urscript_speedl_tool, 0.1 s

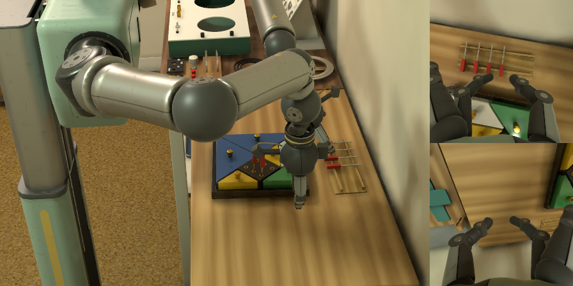R 136 883 1135, 0 100 10, 0 -10 100, 30, tips 0 -25 145, 23 102 130, 0 23 146, -23 103 129. L 241 942 1417, 49 87 8, 13 2 -99, 29, tips 0 24 145, 23 -103 129, 0 -22 147, -23 -102 129. Camera 1036, -2 55 84, 100 4 0

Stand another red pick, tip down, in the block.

speedl(in_tool([0.000, 0.000, 0.000, 0.00, 0.00, 0.00]), a=5) # right
rq_move(194) # right
set_thumb([0.000, 0.000, 0.000]) # right
set_index([0.000, 0.000, 0.000]) # right
set_middle([0.000, 0.000, 0.000]) # right
set_ring([0.000, 0.000, 0.000]) # right
speedl(in_tool([-0.052, 0.003, 0.105, 0.00, 0.09, 0.10]), a=5) # left
rq_move(196) # left
set_thumb([0.000, 0.000, 0.000]) # left
set_index([0.000, 0.000, 0.000]) # left
set_middle([0.000, 0.000, 0.000]) # left
set_ring([0.000, 0.000, 0.000]) # left
